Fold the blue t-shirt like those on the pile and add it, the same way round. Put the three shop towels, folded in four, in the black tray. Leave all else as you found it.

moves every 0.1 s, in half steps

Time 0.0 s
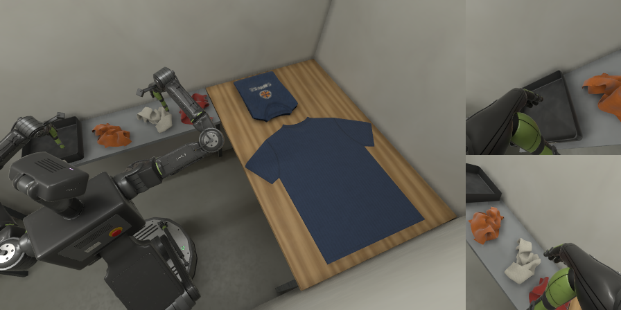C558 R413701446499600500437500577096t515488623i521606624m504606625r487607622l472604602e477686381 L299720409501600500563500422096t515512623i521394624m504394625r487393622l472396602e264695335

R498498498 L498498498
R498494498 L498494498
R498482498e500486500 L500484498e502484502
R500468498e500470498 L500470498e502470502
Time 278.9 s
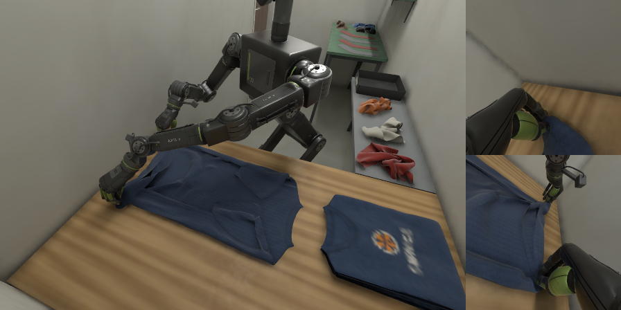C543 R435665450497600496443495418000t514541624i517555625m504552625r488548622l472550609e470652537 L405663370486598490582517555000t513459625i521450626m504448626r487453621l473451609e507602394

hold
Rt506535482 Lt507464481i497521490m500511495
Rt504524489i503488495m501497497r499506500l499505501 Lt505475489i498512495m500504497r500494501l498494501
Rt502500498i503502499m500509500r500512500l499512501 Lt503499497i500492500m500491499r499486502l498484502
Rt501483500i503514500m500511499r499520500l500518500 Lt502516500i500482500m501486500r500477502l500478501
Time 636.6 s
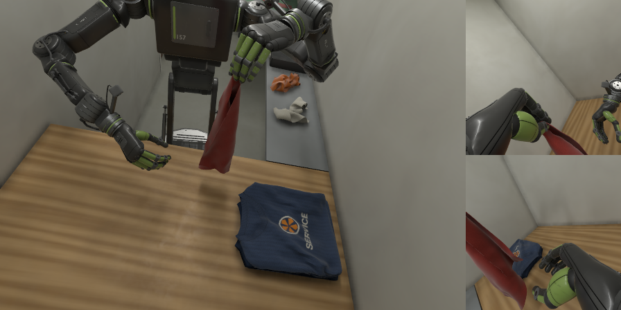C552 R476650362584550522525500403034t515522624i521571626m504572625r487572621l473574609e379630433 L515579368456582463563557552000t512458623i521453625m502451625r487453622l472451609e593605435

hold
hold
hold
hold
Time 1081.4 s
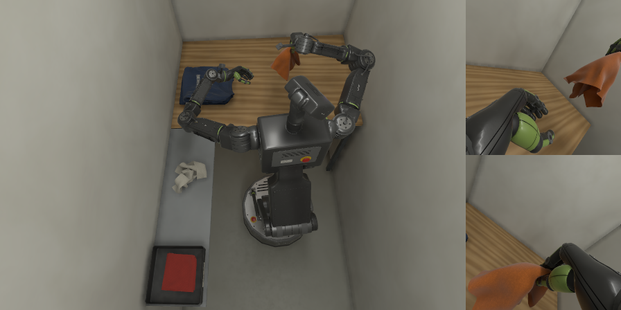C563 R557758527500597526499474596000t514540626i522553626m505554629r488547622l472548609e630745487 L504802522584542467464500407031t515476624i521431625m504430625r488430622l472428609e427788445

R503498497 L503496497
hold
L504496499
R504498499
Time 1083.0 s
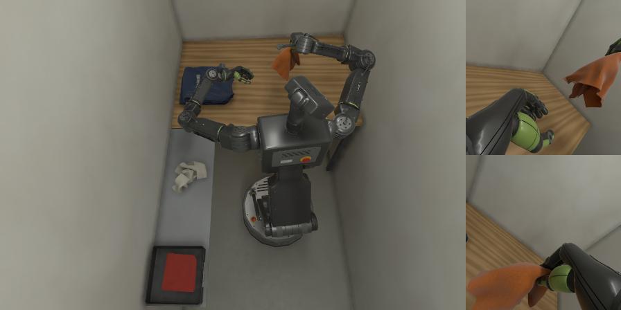C563 R558758527500597526499474596000t514540626i522553626m505554629r488547622l472548609e630745487 L504802522584542467464500407031t515476624i521431625m504430625r488430622l472428609e427788445

hold
R502498499500502500500e499494498 L504492505500498500500
R501498502500506500500e497486497 L505486513500494500500
R499498504500508500500e495484497 L506480519501492502500
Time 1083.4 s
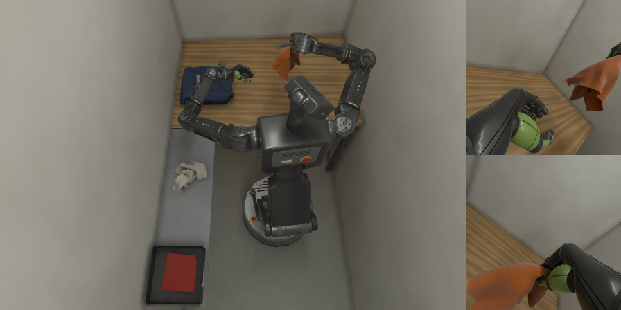C563 R557758528501597526501474597000t513540626i522553626m505554629r488547622l472548609e630743487 L505800525585542470466500406031t515476624i521431625m504430625r488430622l472428609e427787446

R500500506500508500500e493484498 L508476525501490502500
R501500508500510500500e491486499 L512474530501486502500
R501498508500512500500e487484498 L515470531501484504500
R501498508501514502500e487484498 L517470530501486504500
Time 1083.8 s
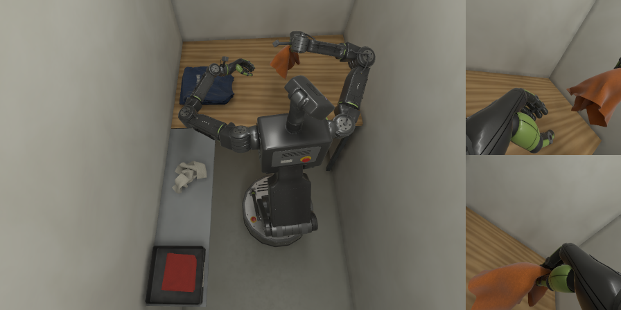C563 R557759530503597526509474596000t513540626i522553626m505554629r488547622l472548609e628740486 L507795532587544478476500403031t515476624i521431625m504430625r488430622l472428609e428784449

R501498508501512502500e487482498 L519472530501486502500
R499500509500512500500e485484499 L520474529501484502500
R499498511500512500500e483484499 L520476527501484504500
R499498509500512500500e485484499 L522478526501486504500
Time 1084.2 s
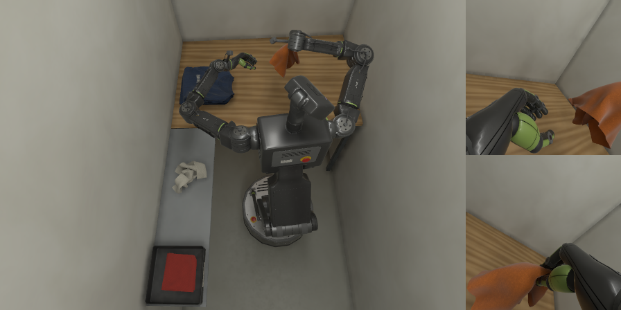C563 R557759532505597525517474595000t513540626i522553626m505554629r488547622l472548609e625736486 L511791538588546487485500401031t515476624i521431625m504430625r488430622l472428609e430779453

R501498508500512500500e484482497 L524480526501486504500
R501500508500512500500e484484497 L525484523501486502500
R501498508501510502500e485488499 L525482523501488502500
R499498509500508500500e487488498 L529484522501492502500
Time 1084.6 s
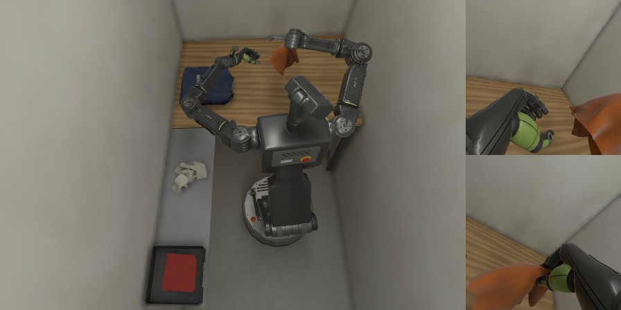C563 R556759535507597525525475593000t513540626i522553626m505554629r488547622l472548609e622733485 L516787545588547496495500400031t515476624i521431625m504430625r488430622l472428609e433775457

R501500508500508500500e485488499 L531484523501492502500
R501498508500510500500e485492501 L535486522501492502500
R501498508502510499500e484494501 L537484521501490502500
R499500509502508499500e484494501 L538486519501490502500
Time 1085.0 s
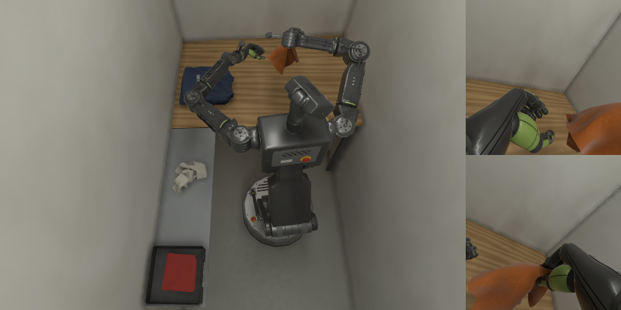C563 R556760537509597524532474591000t513540626i522553626m505554629r488547622l472548609e619730485 L524784551588548501501500400031t515476624i521431625m504430625r488430622l472428609e437770462

R500498506500508500500e485492499 L540486518501492502500
R500498506501510502500e484490497 L542488517501492502500
R500498506501510502500 L544490517501492502500
R500498506500508500500 L543490515501492502500
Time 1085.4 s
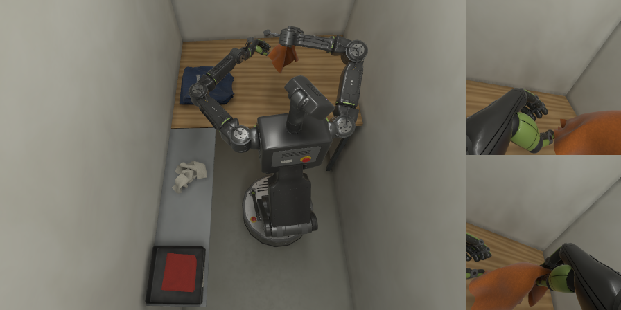C563 R556760539510597524537474589000t513540626i522553626m505554629r488547622l472548609e616728484 L531783554587549506506500400031t515476624i521431625m504430625r488430622l472428609e443765467

R500498506500508500500 L540492512501492502500
R499500504500506500500 L532494508500494500500
R501498502500504500500 L523496505500496500500
R500498500 L513498500
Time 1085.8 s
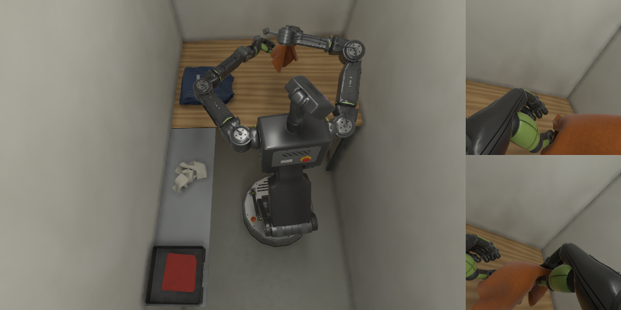C563 R556760541511597523541475587000t513540626i522553626m505554629r488547622l472548609e614728485 L538782557586550509511500401031t515476624i521431625m504430625r488430622l472428609e448762471

hold
hold
hold
hold
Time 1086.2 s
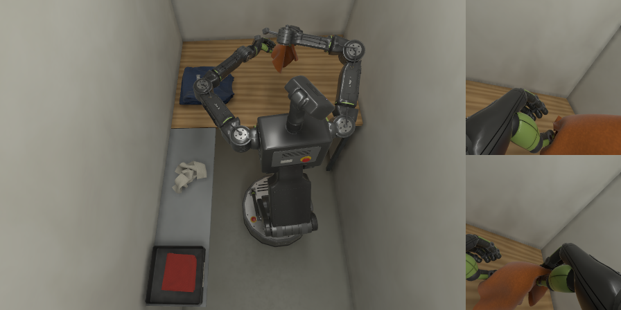C563 R556760541511597523541475587000t513540626i522553626m505554629r488547622l472548609e614728485 L538782557586550509511500401031t515476624i521431625m504430625r488430622l472428609e448761471

hold
hold
hold
hold
hold
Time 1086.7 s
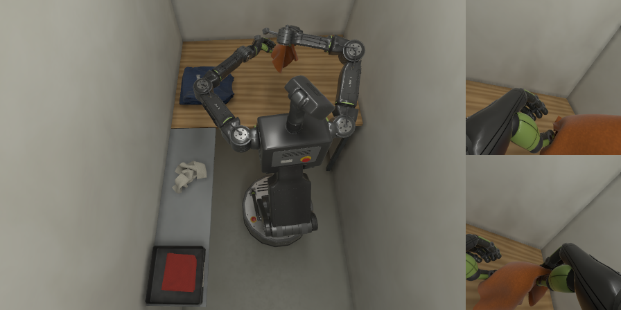C563 R556760541511597523541475587000t513540626i522553626m505554629r488547622l472548609e614728485 L538782557586550509511500401031t515476624i521431625m504430625r488430622l472428609e448761471

hold
hold
L501504497
L501510497502498499500
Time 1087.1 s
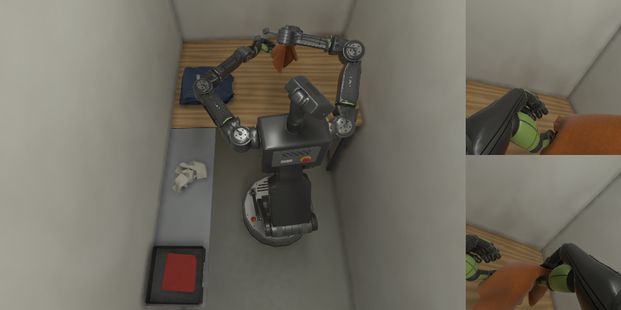C563 R556760541511597523541475587000t513540626i522553626m505554629r488547622l472548609e614728485 L538783557586550510511500401031t515476624i521431625m504430625r488430622l472428609e448762471

L501516497501498497500
L503518497501500496500
L503520497501500496500
L503520497
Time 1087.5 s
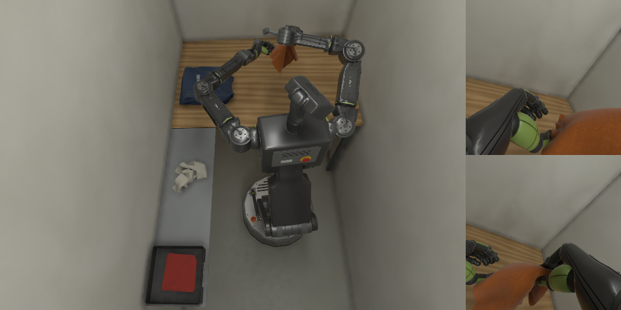C563 R556760541511597523541475587000t513540626i522553626m505554629r488547622l472548609e614728485 L539787558588547510512500401031t515476624i521431625m504430625r488430622l472428609e448764471

L503518497501500496500
L506516498501500496500
L512514498502498493500
L520512497502500493500
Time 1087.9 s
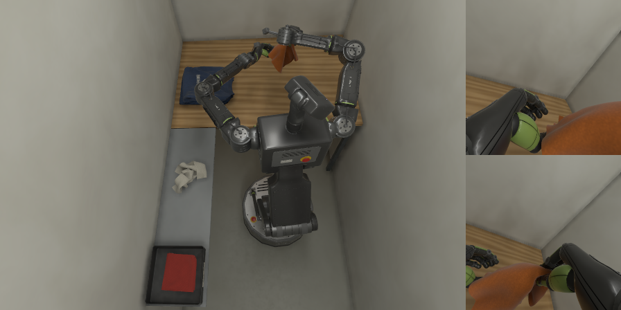C563 R556760541511597523541475587000t513540626i522553626m505554629r488547622l472548609e614728485 L540791558589543511512500401031t515476624i521431625m504430625r488430622l472428609e448768471

L525508498500500494500e516510509
L523504499501500496500e516504509
L521502499
L519500500
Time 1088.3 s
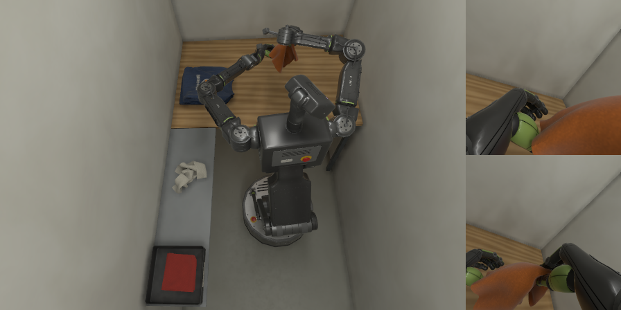C563 R556760541511597523541475587000t513540626i522553626m505554629r488547622l472548609e614728485 L545792558591541511512500401031t515476624i521431625m504430625r488430622l472428609e451769473

L517494501
L512494498
L508496497
hold
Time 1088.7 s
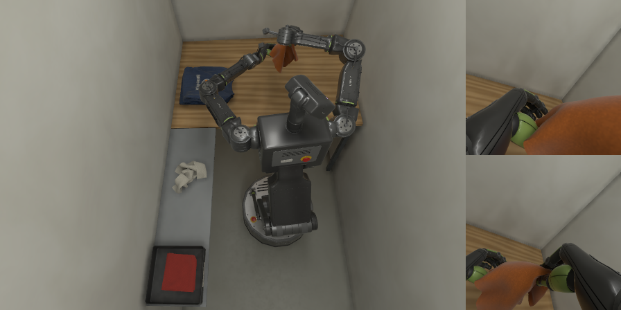C563 R556760541511597523541475587000t513540626i522553626m505554629r488547622l472548609e614728485 L547791559591541511512500401031t515476624i521431625m504430625r488430622l472428609e453770474

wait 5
L503498497
L508496497
L512496498
L515494499
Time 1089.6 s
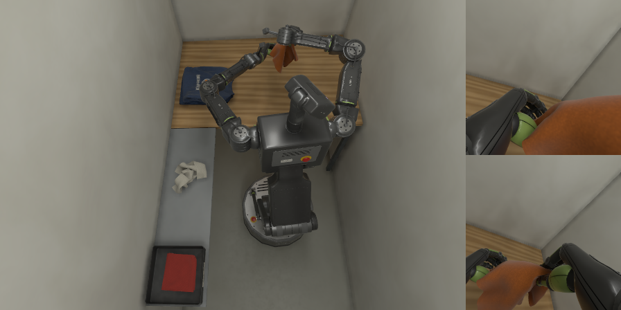C563 R556760541511597523541475587000t513540626i522553626m505554629r488547622l472548609e614728485 L548791559591541511512501401031t515476624i521431625m504430625r488430622l472428609e454770475

L515494499
L515494499499500498500
L515494499
L515494499
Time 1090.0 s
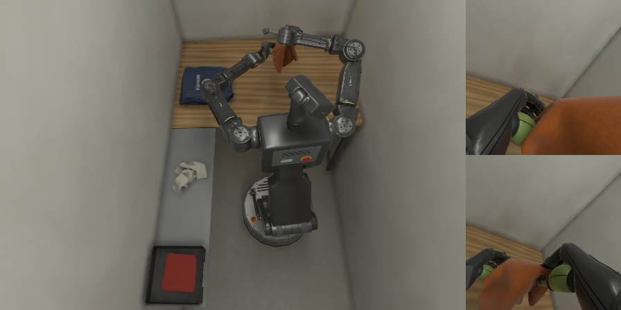C563 R556760541511597523541475587000t513540626i522553626m505554629r488547622l472548609e614728485 L551790560591540511512500401031t515476624i521431625m504430625r488430622l472428609e456770476

L513494500
L510496499
hold
hold
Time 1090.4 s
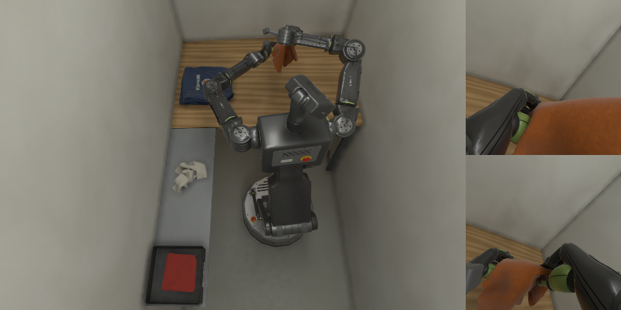C563 R556760541511597523541475587000t513540626i522553626m505554629r488547622l472548609e614728485 L553790560591540511512500401031t515476624i521431625m504430625r488430622l472428609e458770477

hold
hold
hold
L500498494
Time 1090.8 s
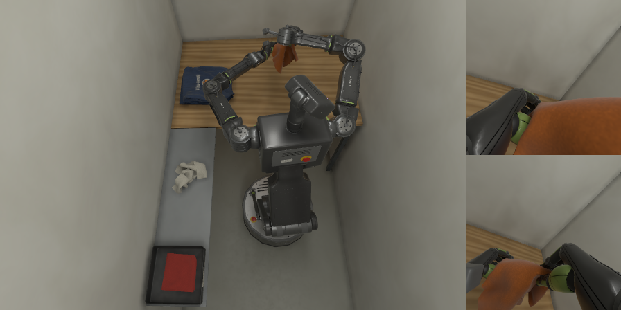C563 R556760541511597523541475587000t513540626i522553626m505554629r488547622l472548609e614728485 L553790560591540511512500401031t515476624i521431625m504430625r488430622l472428609e458770477

hold
hold
hold
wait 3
Lt500496500i500505500m500504500r500505500l500505500
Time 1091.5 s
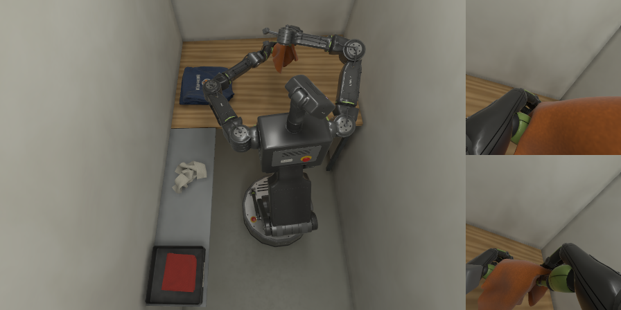C563 R556760541511597523541475587000t513540626i522553626m505554629r488547622l472548609e614728485 L553790560591540511512500401030t515476624i521431625m504430625r488430622l472428609e458770476

Lr500506500
Lt500496500i500505500m500505500r500506500l500505500
Lt500496500i500505500m500505500r500506500l500505500
Li500505500m500505500r500506500l500506500
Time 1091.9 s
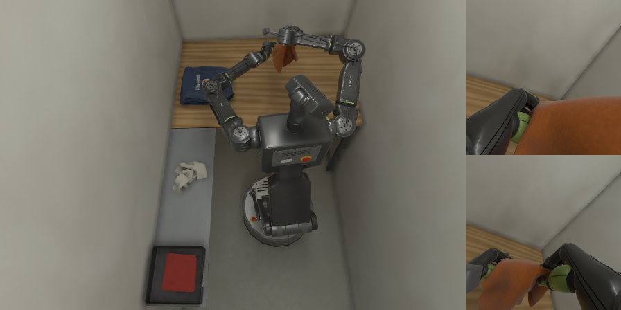C563 R556760541511597523541475587000t513540626i522553626m505554629r488547622l472548609e614728485 L553790560591540511512500401018t516470624i521438625m504437625r488439622l472436609e458770476

Lt500497500i500505500m500505500r500506500l500506500
Lt499496500i500505500m500505500r500506500l500506500
Li500505500m500505500r500506500l500506500
Lt500496500i500506500m500505500r500506499l500506500
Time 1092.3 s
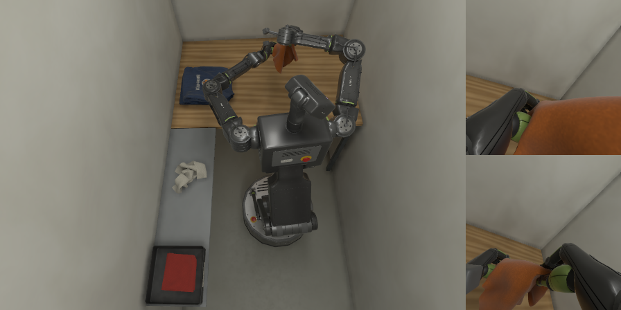C563 R556760541511597523541475587000t513540626i522553626m505554629r488547622l472548609e614728485 L553790560591540511512500401008t515466624i521445626m504443625r488446622l472444609e458770476

Lt500496500i500506500m500505500r500506499l500506500
Lt500496500i500506499m500505500r500505500l500506500
Lt500495500i500506498m500505500r500504500
Lt500495500m500505500
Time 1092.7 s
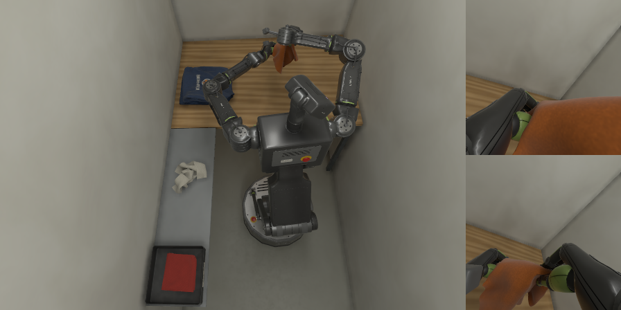C563 R556760541511597523541475587000t513540626i522553626m505554629r488547622l472548609e614728485 L553790560591540511512500401000t515463625i521450625m504449625r487452622l472450610e458770476

Lt500494500m500505500
Li500503500m500502500
Lt502484495i499507498m500504498
Lt504471487i498515494m501509495
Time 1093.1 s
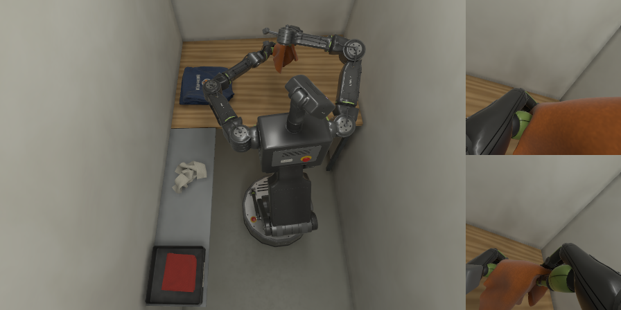C563 R556760541511597523541475587000t513540626i522553626m505554629r488547622l472548609e614728485 L553790560591540511512500401000t514461625i521450625m504451626r488453621l472451610e458770476

Lt505461479i497520490m501512493
Lt505462480
hold
hold
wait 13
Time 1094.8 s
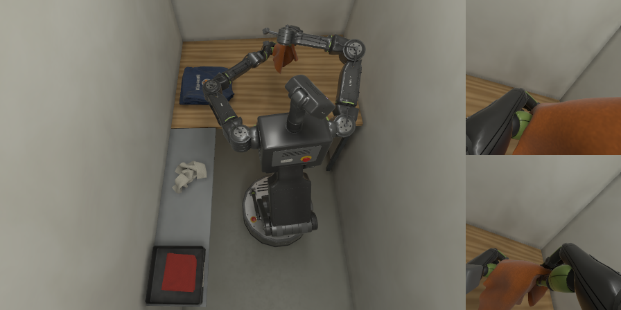C563 R556760541511597523541475587000t513540626i522553626m505554629r488547622l472548609e614728485 L553790560591540511512500401000t516460625i522451625m508450627r488453621l472451610e458770476

L495496497499502504500
L491492499499504509500e501468502
Re497502499 L485486499500506513500e500464500
L484484497499508517500e499476498
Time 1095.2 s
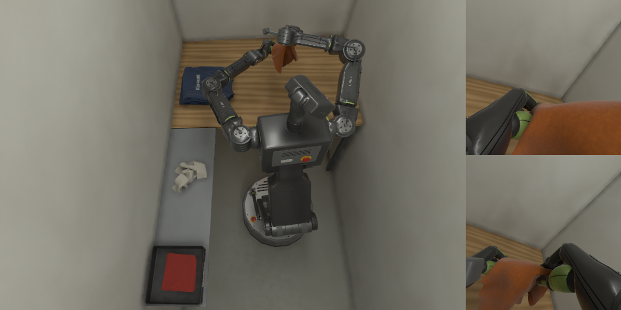C563 R556760541511597523541475587000t513540626i522553626m505554629r488547622l472548609e614728485 L551789560589545508509500400000t516460625i522451625m508450627r488453621l472451610e457765476

L480482498500510519500e502482499
L480480498500512519500e505488503
L480480498501514521500e504496501
L480478498501514521500
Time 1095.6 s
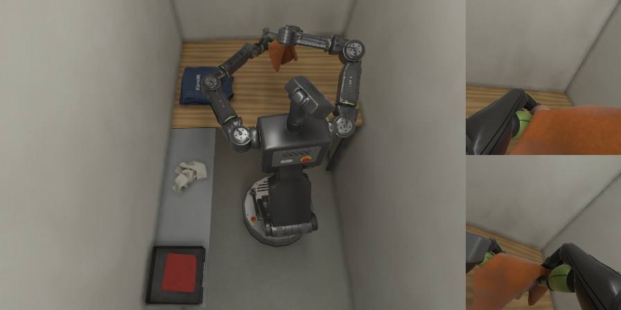C563 R556759541511597523541474587000t513540626i522553626m505554629r488547622l472548609e614728485 L546786560582558501501501400000t516460625i522451625m508450627r488453621l472451610e458762476

L480482496501514521500
L482476496502516518500
L483476493504516518500
L483476493504516518500
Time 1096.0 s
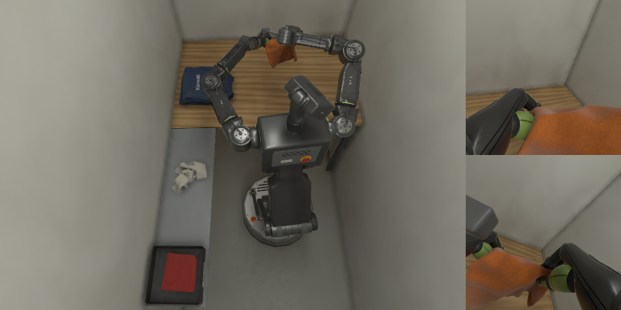C563 R556760541511597523541475587000t513540626i522553626m505554629r488547622l472548609e614728485 L542782560572569493489501401000t516460625i522451625m508450627r488453621l472451610e459760477

L481476494502516518500
L483478493502516518500
L485478494502514518500
L487478494503512516500
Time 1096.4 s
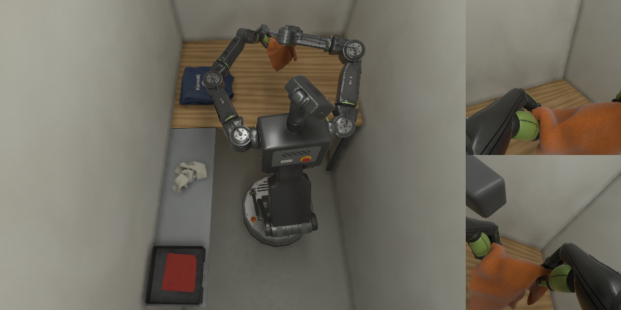C563 R556760541511597523541475587000t513540626i522553626m505554629r488547622l472548609e614728485 L537778559561578486478501403000t516460625i522451625m508450627r488453621l472451610e462756478

L489482493502510512500
L492488494501508510500
L496492495
hold
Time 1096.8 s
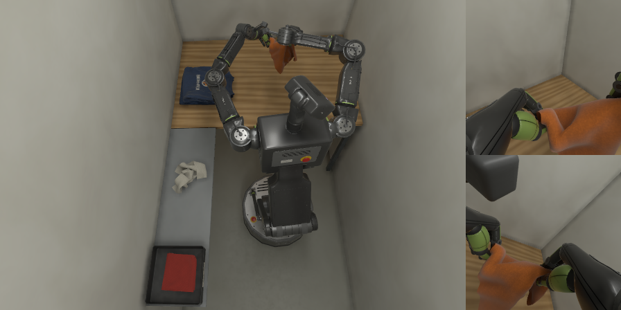C563 R556760541511597523541475587000t513540626i522553626m505554629r488547622l472548609e614728485 L535776558555582484472500404000t516460625i522451625m508450627r488453621l472451610e464754478

hold
hold
hold
hold
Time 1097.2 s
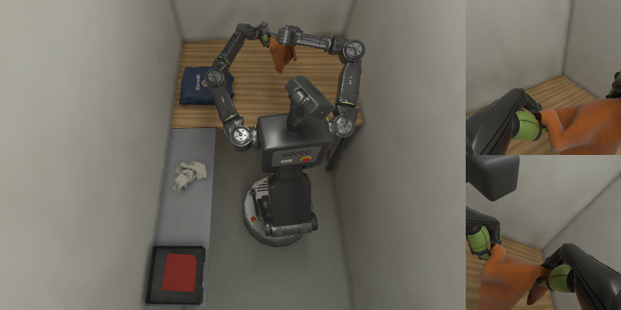C563 R556760541511597523541475587000t513540626i522553626m505554629r488547622l472548609e614728485 L535776558555582484472500404000t516460625i522451625m508450627r488453621l472451610e464754478

hold
hold
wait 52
Rt506541480i497478490l500501500
Rt504527488i498488494m500492494r499506501l499506501
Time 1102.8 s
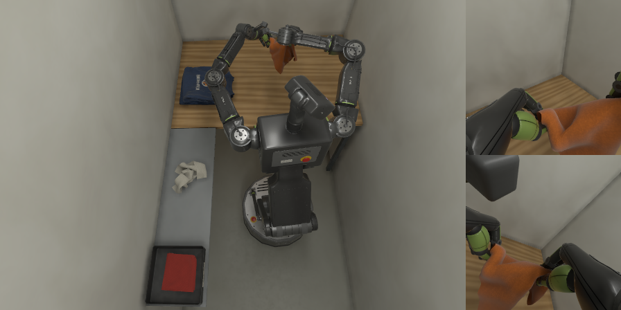C563 R556760541511597523541475587000t513540626i522553626m505554629r488547622l472549609e614728485 L535776558555582484472500404000t516460625i522451625m508450627r488453621l472451610e464754478

Rt502501497i499505499m499506496r499517502l498516501
Rt502487499i500515499m500512499r500518500l500522500
Rt502482499i499514499m500512499r501512499l501516499
Rt501484500i499512500m500510499r501508499l502507499
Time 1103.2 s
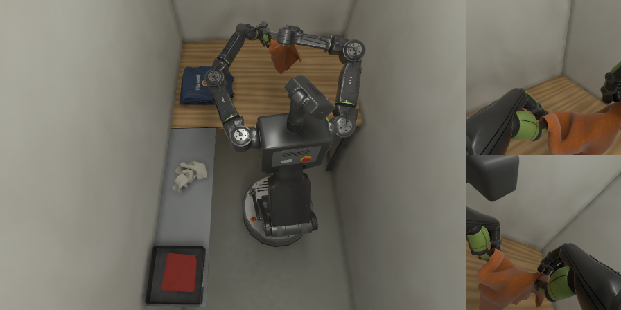C563 R556760541511597523541475587020t515531625i521565625m504566627r487565622l472570610e614728485 L535776558555582484472500404000t516460625i522451625m508450627r488453621l472451610e464754478

Rt500493500i500504500m500504499l501502500
Rt500499500
hold
hold
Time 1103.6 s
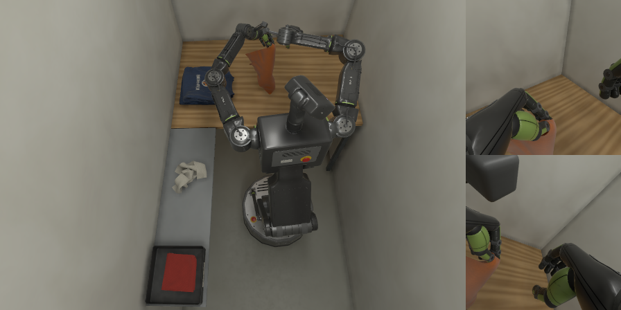C563 R556760541511597523541475587031t515524624i521570625m504570625r488569622l473572610e614728485 L535776558555582484472500404000t516460625i522450625m508450627r488453621l472451610e464754478

hold
hold
hold
hold
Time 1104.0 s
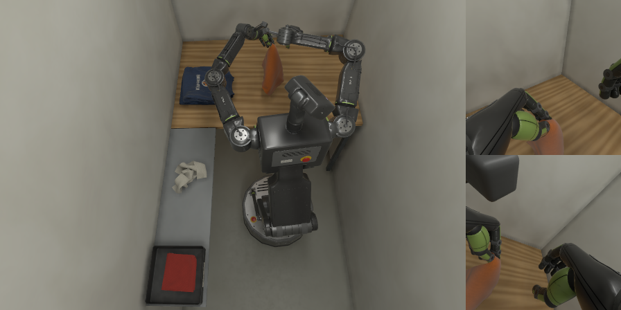C563 R556760541511597523541475587030t515524624i521570625m504570626r488570622l473572610e614728485 L535776558555582484472500404000t516460625i522450625m508450627r488453621l472451610e464754478

hold
hold
hold
hold
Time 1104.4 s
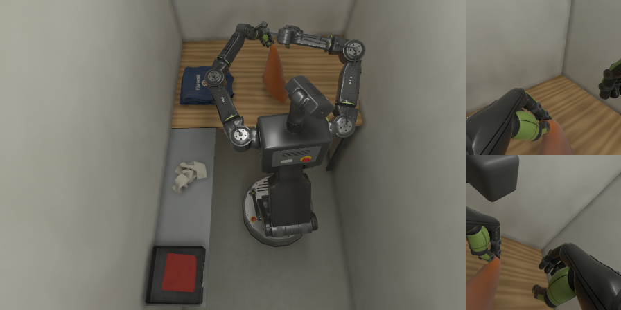C563 R556760541511597523541475587030t515524624i521570625m504570626r488570622l473572610e614728485 L535776558555582484472500404000t516460625i522450625m508450627r488453621l472451610e464754478

hold
hold
hold
hold
